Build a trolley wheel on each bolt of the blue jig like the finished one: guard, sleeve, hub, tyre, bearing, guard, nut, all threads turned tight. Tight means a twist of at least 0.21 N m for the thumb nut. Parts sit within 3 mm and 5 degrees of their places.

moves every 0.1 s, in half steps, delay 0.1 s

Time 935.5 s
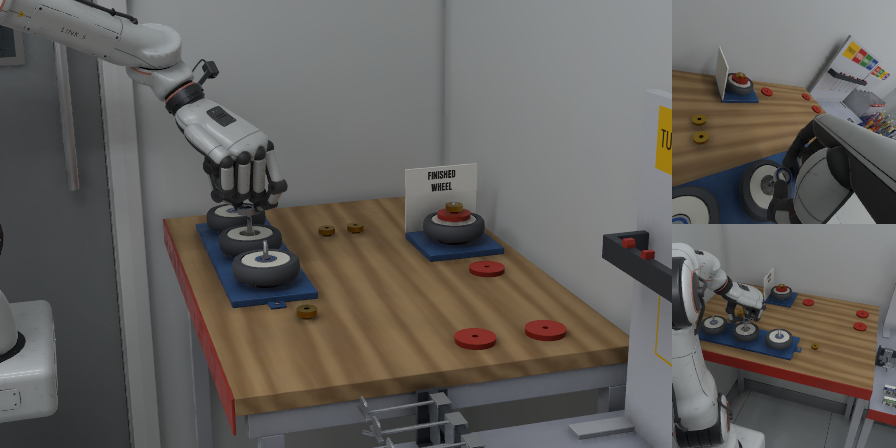C518 R462633668508599510583500445013t525542655i525587657m509564589r485560580l469560573e352537613

hold
hold
hold
R502500499
hold
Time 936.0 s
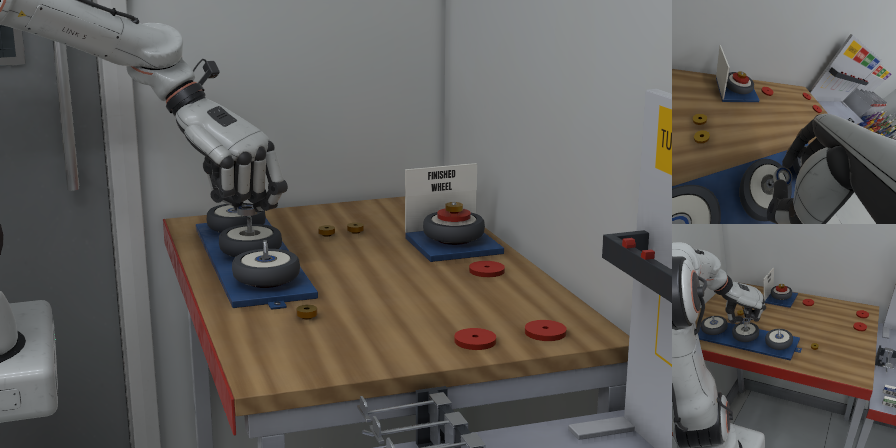C518 R462633668507599511583500445013t525542655i525587657m509564589r485560580l469560573e352537613

hold
hold
R500500500504500505500
R503502503510500509500
R504510505513500510500
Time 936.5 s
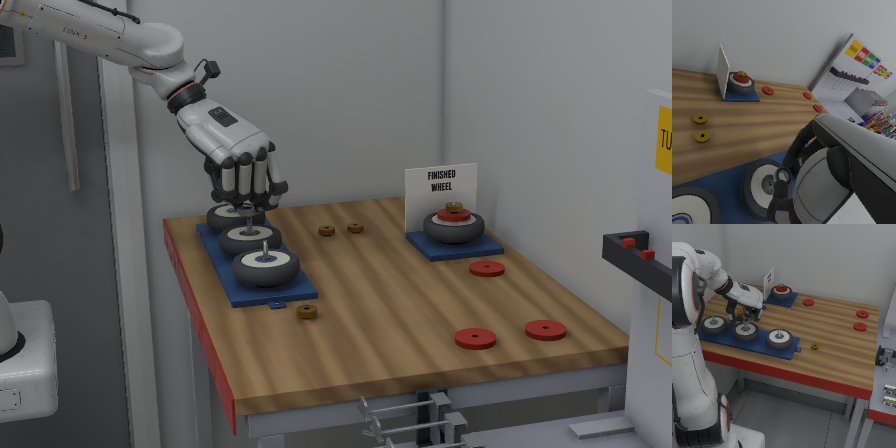C518 R462633668505599512583502445013t525542655i525587657m509564589r485560580l469560573e353537613

R504520505513500510500
R503530501509500507500
R500534500
R499526498
